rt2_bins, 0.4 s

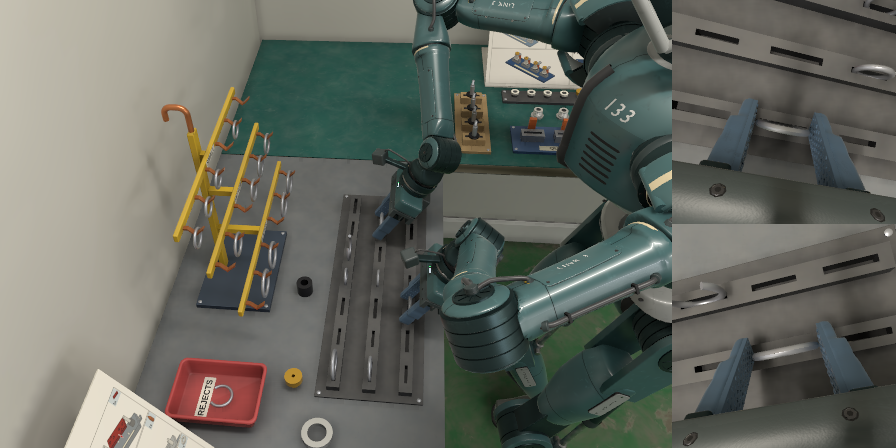R 438 -115 37, 50 -3 -87, -8 -100 -1, 52. L 392 89 32, 50 -4 -86, -7 -100 1, 43. Base. Camera 460 794 969, 5 -70 -72, -100 -4 -4

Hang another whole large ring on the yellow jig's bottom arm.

0 128 128 132 128 128 128 150 129 128 134 128 128 128 172 128 128 128
